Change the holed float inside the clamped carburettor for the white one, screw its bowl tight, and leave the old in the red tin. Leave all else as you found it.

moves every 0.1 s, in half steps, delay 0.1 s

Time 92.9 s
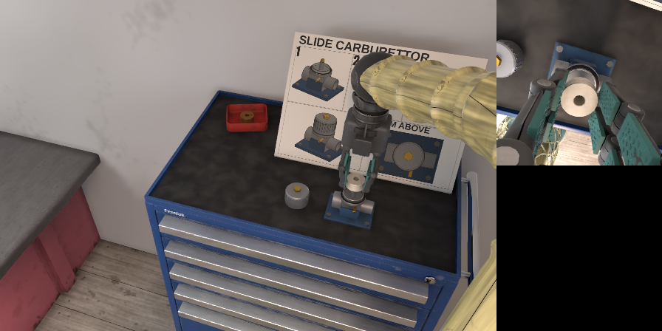C543 R553664418500600500594500466035e564564307

R498512499
R498510499
R498510499
R500510500
R500510500
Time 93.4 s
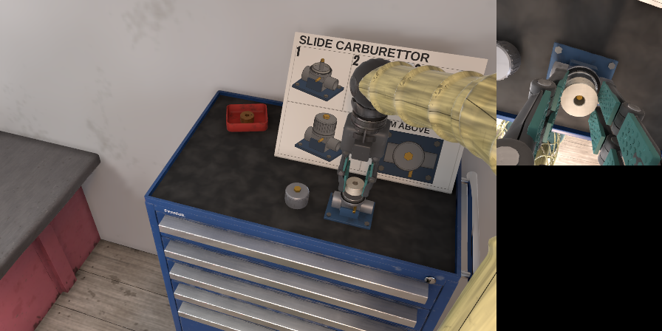C543 R553667418500600500594500466035e564564308

R498510499
R498510499
R500510500
R500512500
R500510500
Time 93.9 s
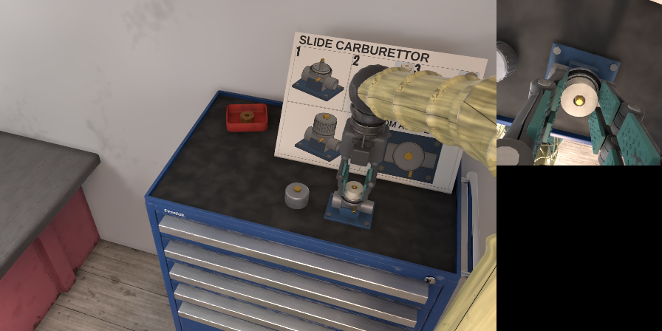C543 R553670418500600500594500466035e564565309

hold
R498500499
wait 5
R500500500500500500514
R500496500
R500484500
R497470501500500500540
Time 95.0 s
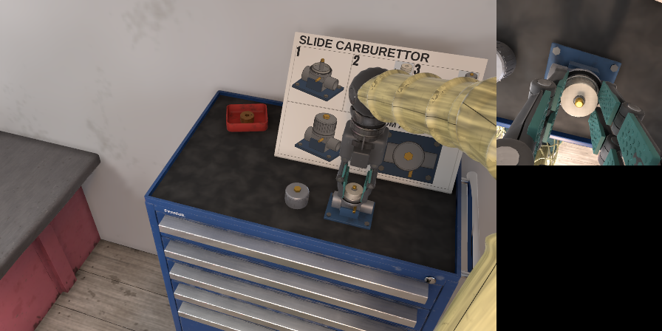C543 R553671418500600500594500466035e564565309

R485460503501500498540
R469460508501500498531
R443476515
R423496523e462496530
R414512527
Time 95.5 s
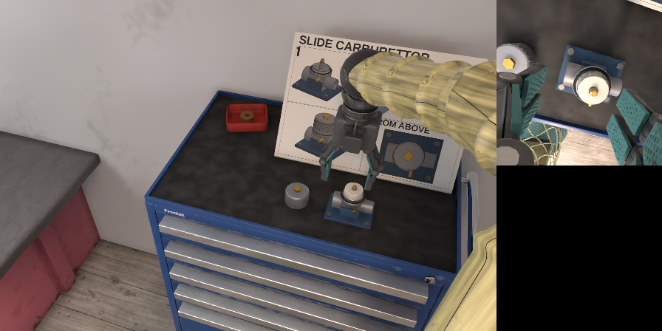C543 R547663420500600501594500466076e559562309

R422518525
R434524518
R450530514
R465530511
R477524506
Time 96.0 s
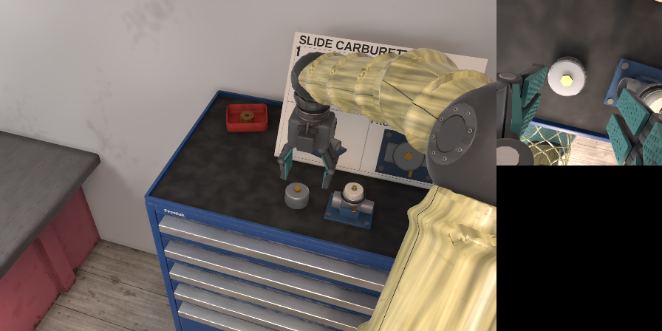C543 R527668426501600500594499466076e548562318

R487512502
hold
hold
hold
R500512500
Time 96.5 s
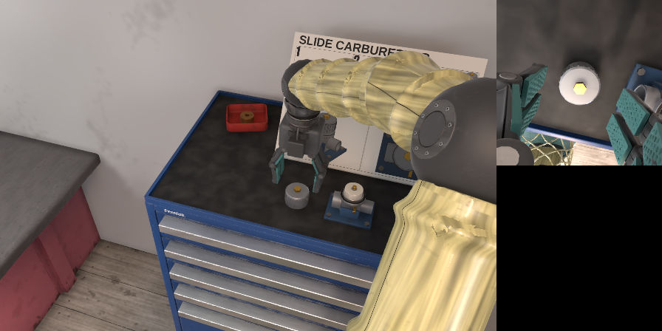C543 R524672427500600500594500466076e547563320

R500526500e508512511
R500538500
R500542500
R498538499
R498530499
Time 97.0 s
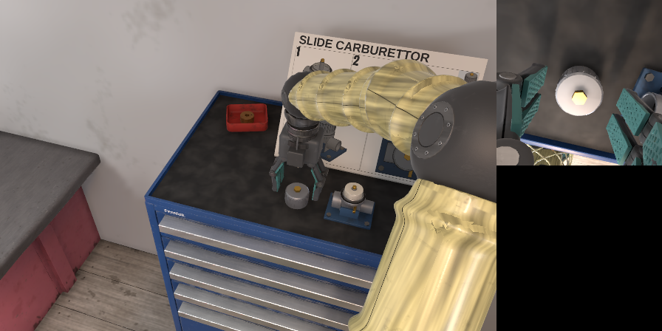C543 R525679427500600500594500466076e547565323

R500522500
R500516500
hold
hold
R498498499500500500460
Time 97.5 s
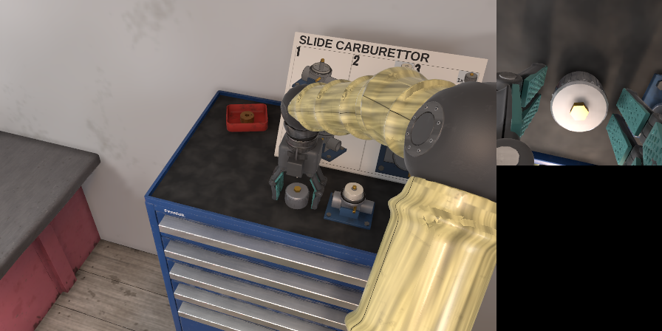C543 R524685427500600500594500466076e547567325

R498500499500500500460
R498500499500500500460
R500500500500500500460
R500500500500500500490
R500498500500500500490
R500498500500500500490
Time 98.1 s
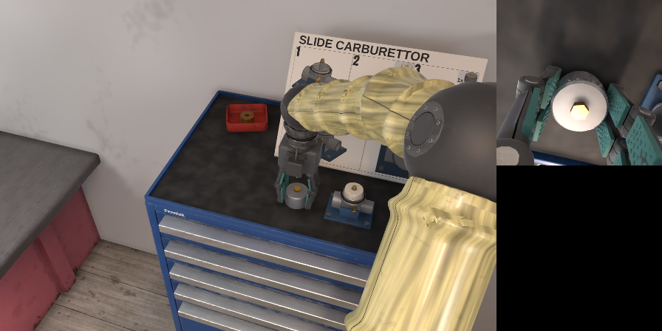C543 R524685427500600500594500466050e547567325

hold
R498500499
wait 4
R500490500500478500500
R500478500500454500500
R501468498499428502500e556518488
R501460498499408502500e567526488
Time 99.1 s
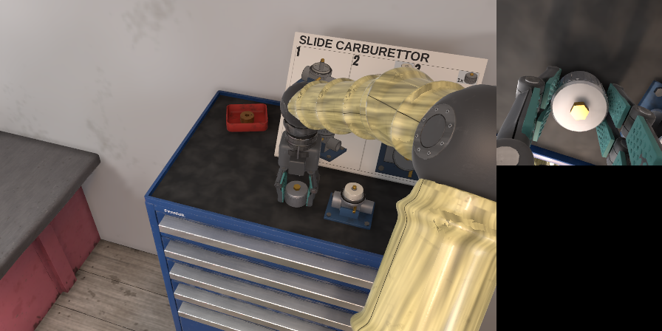C543 R524682427500600500598500482050e550568324

R502450501500398500500e566528485
R504442500500396500500e560528484
R512440495500396500500e559528481
R522446491499396502500e562530480
R539460491499398502500e565536480
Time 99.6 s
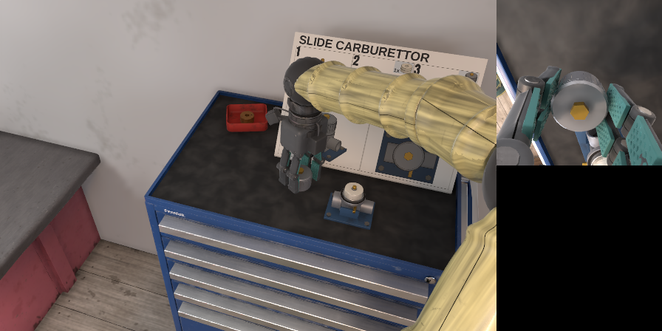C543 R526669426500600500572500569050e568575320

R551472488500396500500e568542477
R558482483500396500500e569544475
R559486481500398500500e565544475
R557492482500398500500e559546477
R556496484500400500500e554546478
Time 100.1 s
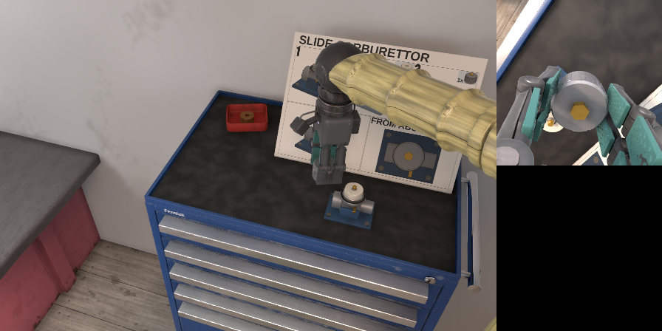C543 R541661422500600500474500597050e589588312

R550502486500400500500e548546482
R543510486500398500500e543544486
R530516491500398500500e535542493
R516520495500400500500e527538500
R505518498500416500500e516530504
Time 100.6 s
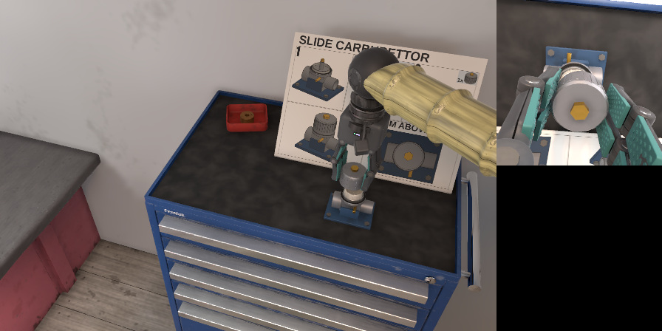C543 R553663419500600500406500535050e600600308

R500512500500438500500e511522506
R496504498500466500500
R498502499
hold
R498498499500500500500
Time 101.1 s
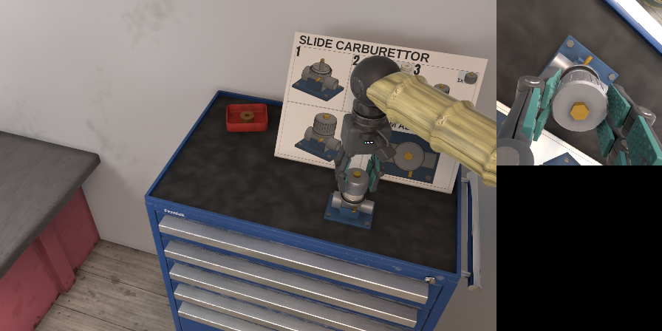C543 R553666419500600500400500497050e602603309

R498498499
R498502499
R499506497
R501510498
R500510500
R498510499
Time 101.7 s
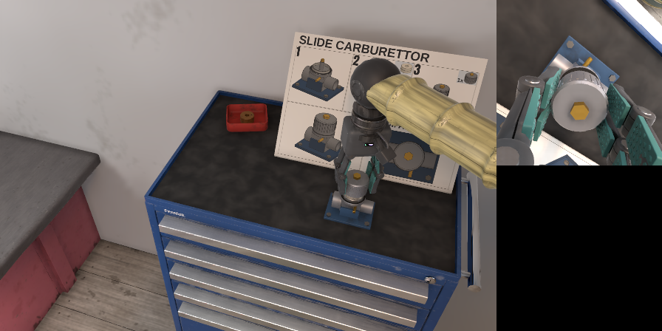C543 R553667419500600500400500497050e602603309

R498510499
R498510499
R498510499
R500506500
R498498499
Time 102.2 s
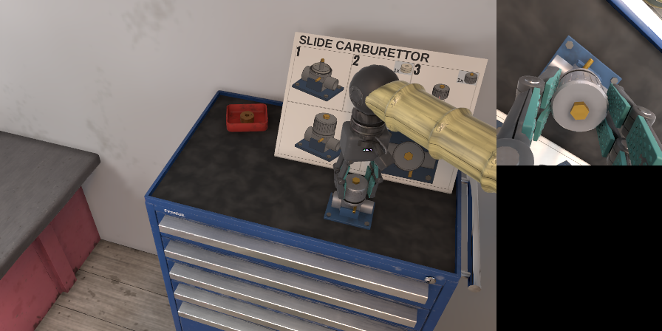C543 R553670419500600500400500497050e602604309

hold
hold
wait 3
R500498500500528500500
R500498500500558500500
R500498500498582499500e488478498
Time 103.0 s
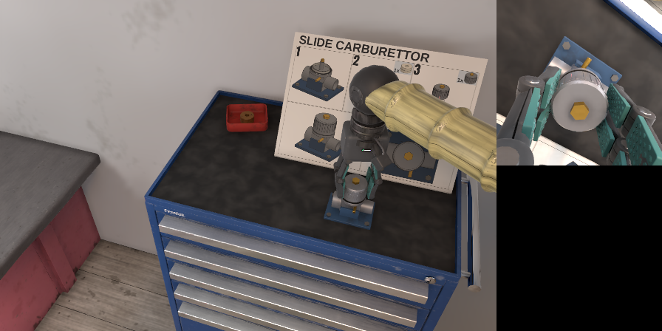C543 R553670419500600500402500518050e601602309

R500500500498598499500
R498500499498604499500e484472496
R498500499499604497500
R498500499499606497500
R498500499499606497500e476466499
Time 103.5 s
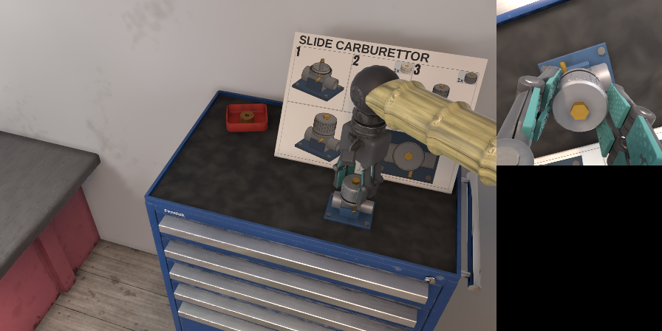C543 R553670419499600500449500586050e598596308

R498500499499606497500
R500500500498608499500e470462500
R500500500496610498500
R500500500496610498500e462460503
R499500502498610499500
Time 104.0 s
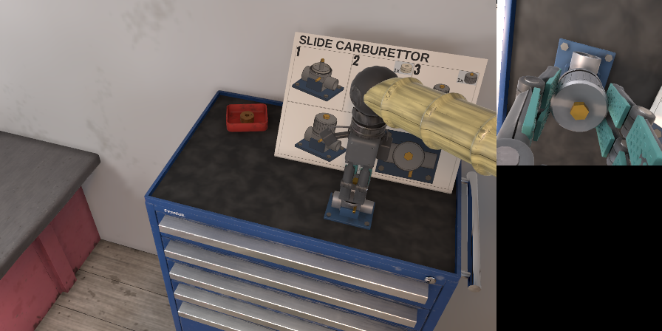C543 R553670418500600500546500589050e591586307

R499500502498612499500e455458504
R499500502498610499500
R499500502498612499500e448454505
R499500502498612499500
R500500500499610497500e438456506
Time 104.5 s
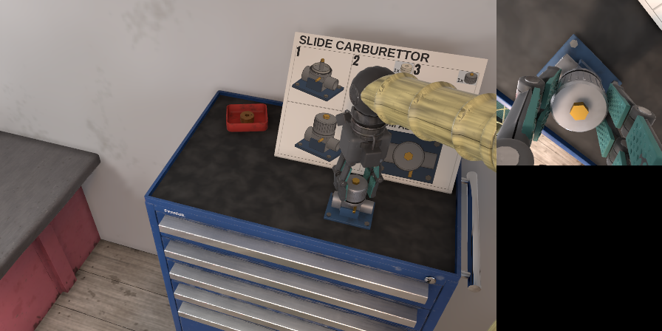C543 R553671418499600500600501503050e579574307

R500500500499610497500
R502500501499610497500
R500500500499610497500e423460514
R502500501499610497500
R502500501497610496500
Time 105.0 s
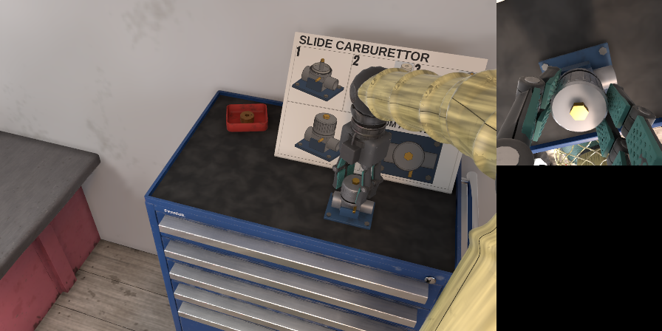C543 R553671418499600500553501415049e561563309

R502500501497610496500e410470521
R500500500497610496500
R500500500499610497500
R500500500499610497500e406484525
R500500500497610496500
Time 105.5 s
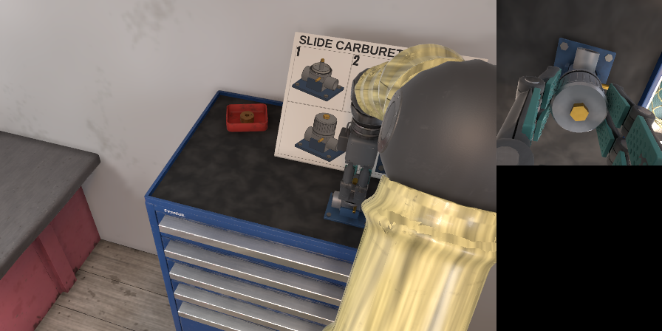C543 R553671418499600500444500417049e532555316

R500500500496610498500e406498530
R500500500498610499500
R500498500499596497500
R500498500499578497500
R500498500498550499500e444510521
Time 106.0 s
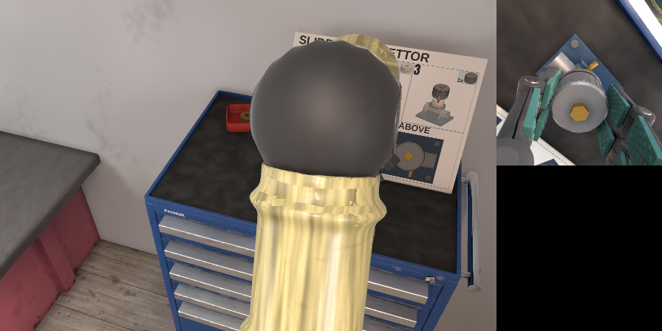C543 R553671418499600500400499495049e510555323

hold
hold
R500498500501500498511
hold
hold
